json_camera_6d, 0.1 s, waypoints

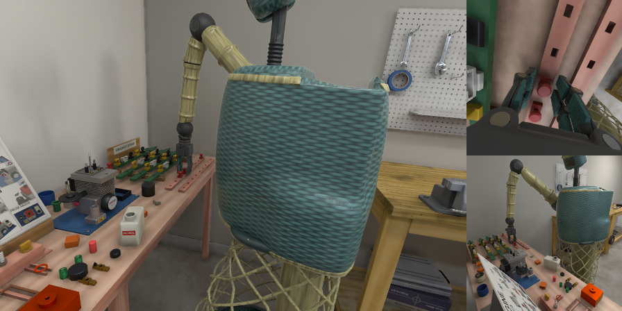R -268 78 1358, -7 95 30, 98 13 -17, 40. Base. Camera 529, 7 -95 -29
{"arm": {"position": [-0.268, 0.078, 1.358], "rotation": [0.197, -0.279, 0.940, 0.978, 0.126, -0.168], "gripper": 0.040}, "base": [0.000, 0.000, 0.000]}

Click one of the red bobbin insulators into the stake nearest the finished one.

{"arm": {"position": [-0.268, 0.078, 1.358], "rotation": [0.201, -0.284, 0.938, 0.977, 0.130, -0.170], "gripper": 0.000}, "base": [0.000, 0.000, 0.001]}
